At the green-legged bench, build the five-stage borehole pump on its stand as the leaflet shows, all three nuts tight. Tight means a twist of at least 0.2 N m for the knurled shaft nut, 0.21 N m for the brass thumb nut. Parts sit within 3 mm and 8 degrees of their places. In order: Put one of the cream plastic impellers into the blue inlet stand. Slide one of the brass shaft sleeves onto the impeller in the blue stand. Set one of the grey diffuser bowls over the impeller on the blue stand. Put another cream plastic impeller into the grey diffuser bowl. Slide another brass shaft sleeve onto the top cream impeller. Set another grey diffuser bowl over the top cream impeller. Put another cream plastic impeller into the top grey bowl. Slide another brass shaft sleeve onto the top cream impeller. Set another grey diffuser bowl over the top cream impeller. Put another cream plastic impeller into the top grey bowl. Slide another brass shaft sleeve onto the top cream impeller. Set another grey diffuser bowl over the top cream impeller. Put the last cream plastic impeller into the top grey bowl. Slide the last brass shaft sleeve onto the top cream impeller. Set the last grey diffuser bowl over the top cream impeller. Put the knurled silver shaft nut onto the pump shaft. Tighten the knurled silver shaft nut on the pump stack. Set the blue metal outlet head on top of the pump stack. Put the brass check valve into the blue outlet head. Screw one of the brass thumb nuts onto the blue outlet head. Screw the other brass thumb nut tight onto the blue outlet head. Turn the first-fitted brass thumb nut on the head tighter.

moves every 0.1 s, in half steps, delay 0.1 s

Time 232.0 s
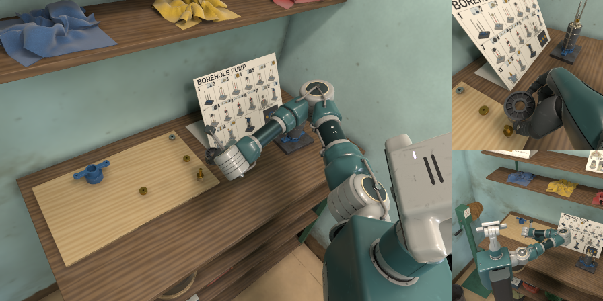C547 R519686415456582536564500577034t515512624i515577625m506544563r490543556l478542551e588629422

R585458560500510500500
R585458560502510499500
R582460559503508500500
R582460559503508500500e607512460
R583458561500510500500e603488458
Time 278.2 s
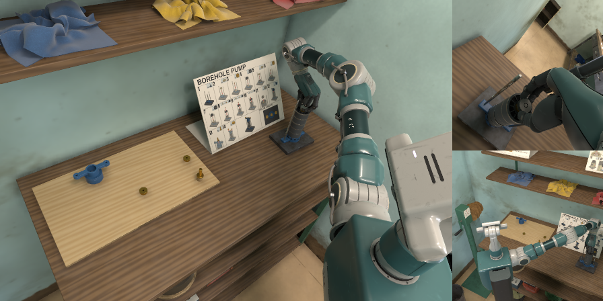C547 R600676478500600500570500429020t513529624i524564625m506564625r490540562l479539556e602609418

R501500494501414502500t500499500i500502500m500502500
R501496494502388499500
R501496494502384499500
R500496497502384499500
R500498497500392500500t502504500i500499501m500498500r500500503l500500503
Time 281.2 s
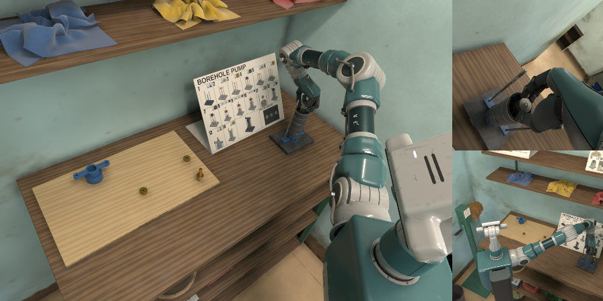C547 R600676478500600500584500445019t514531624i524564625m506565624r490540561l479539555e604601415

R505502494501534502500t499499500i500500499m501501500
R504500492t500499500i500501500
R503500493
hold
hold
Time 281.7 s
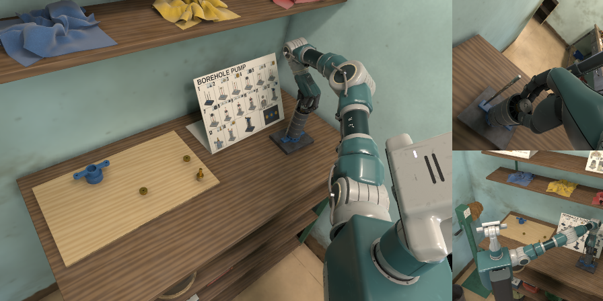C547 R601677478500600501569501427022t512528624i524565625m507566624r490540563l479539557e602609418

R501498494500454500500
R501498494500408500500
R501494494502386499500t501502499
R500494497502384499500
R502496499502384499500t500503499i500499500
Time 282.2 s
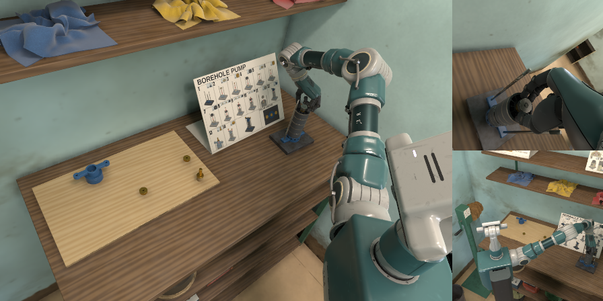C547 R601677478500600500598500480023t514528624i524565625m507566624r490540563l479539557e606597413

R500498497502392499500t501499501i500499501m499501501r500500503l500500503e547448459
R502498496500428500500t501502500i499500500m499500500
R502498496500476500500t502511498i499497499m499496499r500501500l500501500
R502500499500540500500t502519494i499492497m500491497r500500497l501500497
R500500500500588500500t502522493i499491498m500491497r500500497l501500497
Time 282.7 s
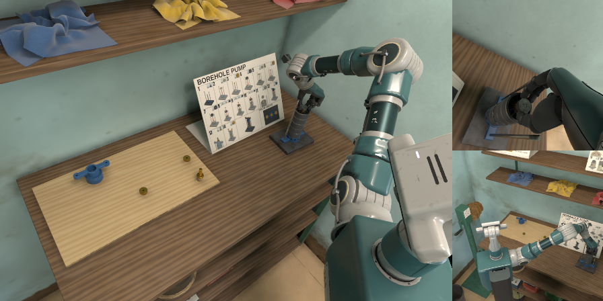C547 R601677478500600500592500538021t515529624i523565625m506565624r490540565l478540558e614585405

R502500499500614500500t502522493i499490497m500492497r500500497l501501498
R503500498500618500500t504521493r500500497l501500498
R502500496500620500500m500491497l500500498
R504500495501612502500t504516495i498493498m500493498r500500498l500500499
R505500494500576503500t501505499i499498499m500497499r500500501
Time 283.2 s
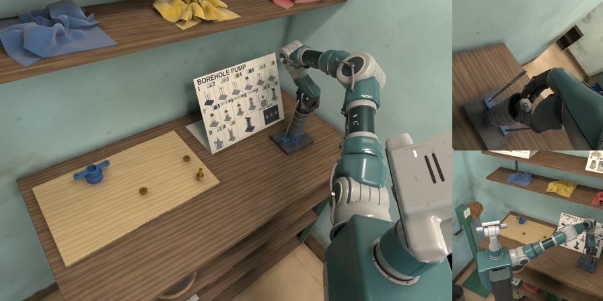C547 R600677478500600500584500446018t513530624i524563625m506564624r490540560l479540555e604601415

R504500495498528501500t500499500i500501500m500500499l500500501
R501500494500464500500t500499500m500501500
R501500494502414499500t501499500i500501500m500501500
R501496494502390499500
R501496494502386499500
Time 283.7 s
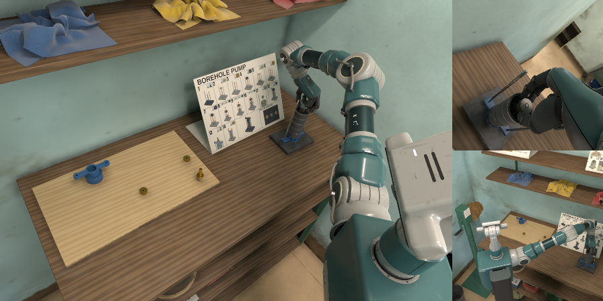C547 R601677478500600500592500460023t514527624i524565625m506566624r490540561l479540555e604602415

R500496497500384500500
R500496497500390500500t501500500i500500501m500499501r500500505l500499504
R500498497500428500500i500498501m500497501
R500500497500476500500t501501500i500502500m500501500
R500500500500540500500t501510498i499498499m500498499r500501500l501500500
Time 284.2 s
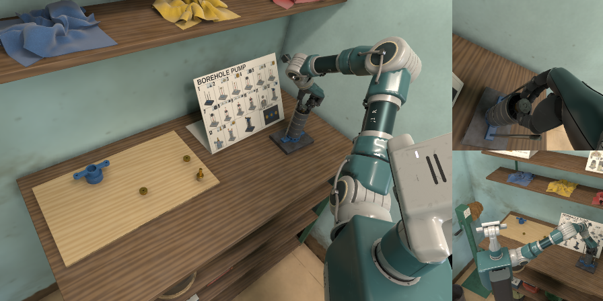C547 R601677478500600500591500541023t515527624i524565626m506565625r490540566l478539559e613585405

R499500498500588500500t502519495i499494498m500495497r500500497l501501498e467558543
R499502498501612502500t503524492i499491497m500491496
R503502498501618502500t504521493r500500497l501500497
R505500496500620500500t505520493i498490497m499490496r500500497l500500498
R504500495498612501500t504515495i499493498m499493497r500500498
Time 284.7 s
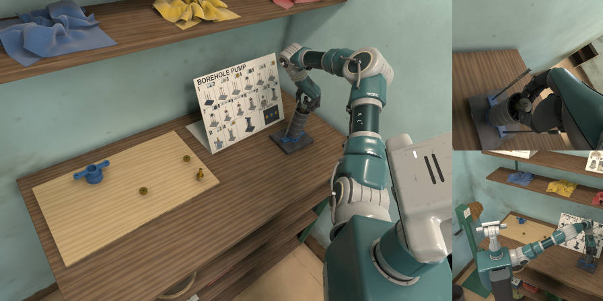C547 R600677478500600501593500464018t513531624i524564624m507565624r491540563l479539556e606597413

R504502495498576501500t501505499i500498500m500498500r500500501l500500501
R505500494500528500500t500499500i500501500m501501500
R503500493500464500500t500499500i500501500
R501500494500414500500
R501496494502388499500
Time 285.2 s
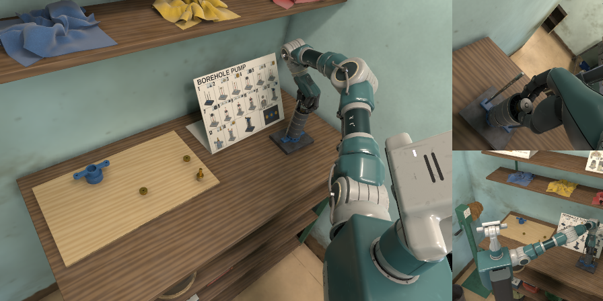C547 R601677478500600500582500443022t513528624i524565625m507566624r491540563l479539557e603607417

R501494494502384499500
R502496496500384500500
R500498497500392500500t502500501i500500501m500499501r499500503l500500503
R500498497500428500500t502499501i500497501m500502501
R500498497500476500500t502501500i500501500m500501500
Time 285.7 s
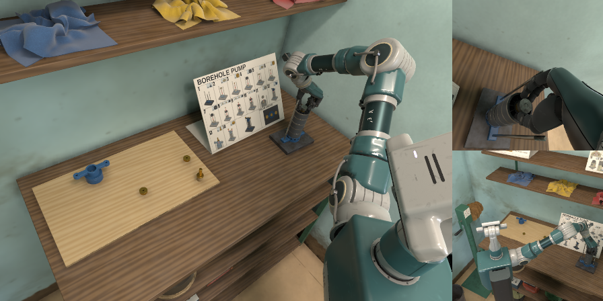C547 R601677478500600500593500536023t514527624i524566625m507566625r490540565l479539558e611587406

R500500500501540502500t501511498i499496499m499496499r500501499l500500499
R500500500501588502500t501518495i499494498m499492498r500500497l500500497
R500500500500612500500t502519495i499493498m499492498l501500497
R502500496500618500500t504519494i499492497m500493497r500500497l501501497
R504500495500620500500t505520493i498491497m500491496r500500497
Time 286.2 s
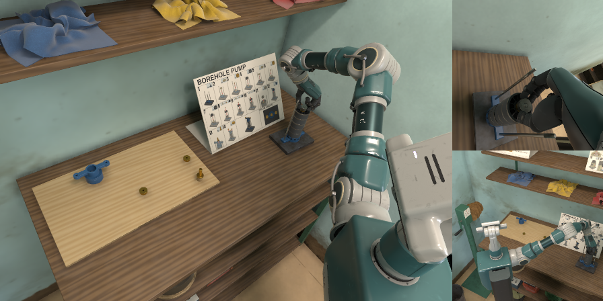C547 R600677478500600500599500484019t513530624i524564625m506564625r490540563l479539557e607592410

R504500495498612501500t504515495i499493498m500493497r500500498
R505500494498576501500t501505499i500498500m500498500r500500501l500499501
R505500494500534500500t499499500i500501500m500501500r500500502
Rt500498500m500502500
Ri500502500
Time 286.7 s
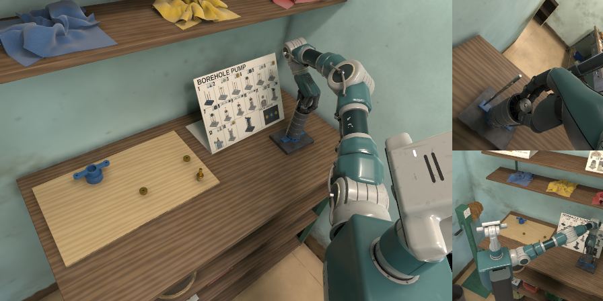C547 R601677478500600500569500428021t512529624i524565625m506565625r490540563l479539557e601609418

hold
hold
R501498494501456502500
R499498496501410502500e524436475
R500494493502386499500
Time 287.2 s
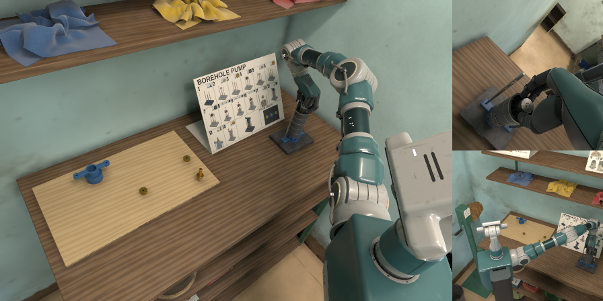C547 R601677479500600500582500442024t513528624i524566625m506567625r490540563l479539557e602607417

R501494494502384499500m500499500
R500496497502384499500
R500498497500390500500t502500501i500498501m500499501r500500503l500500503
R500500497499428498500t502501500i500501500m500501500
R500498497500476500500t502509498i499496499m500497499r500501501l500500501
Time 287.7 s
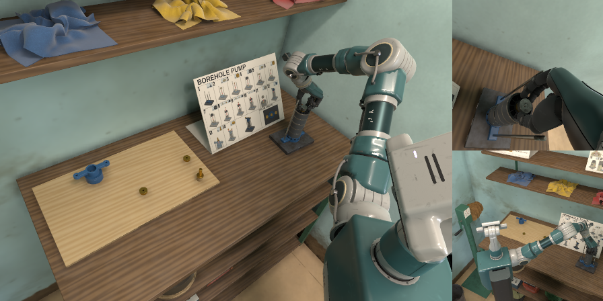C547 R601677478500600500593500537024t514527624i524566626m506566625r490540565l479539558e611586406

R500500500501540502500t502519494i498492497m500492497r500500497l501500498
R502500499501588502500t502524492i498489497m500489496r500500497
R502500499500612500500m500491497r500500497l501501497
R502500496500618500500t504522493m500492497r500500497
R502500496498620501500l501500498
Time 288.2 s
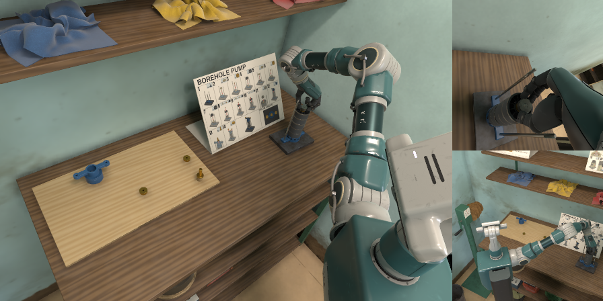C547 R600677478500600501599500484018t513530624i523564625m506564624r490540562l479540556e607592410

R504500495498612501500t504516495i499493498m500493497l500500499
R505502494498576501500t501505498i500497499m500497499r500500501
R504500492500528500500t500499500i500501500m500501500l500500501
R503500493500464500500t500499500
R501500494502414499500t500499500i500502500m500501500
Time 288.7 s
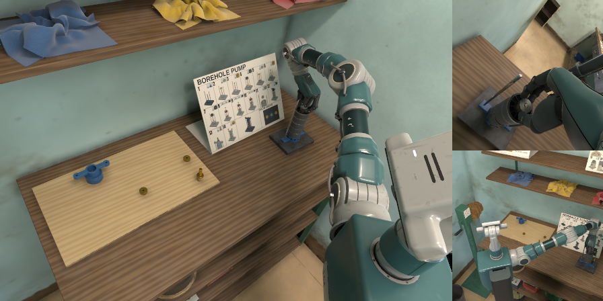C547 R601677478500600500572500431021t513528624i524565625m506565624r490540562l479540555e602609418

R499496496502390499500i500501500
R499494496500384500500t500501500e536428461
R500496497500384500500i500499500
R500500497500392500500t502502501m500501501r500500504l500499504
R502500496502428499500t502504499i499500500m500499500
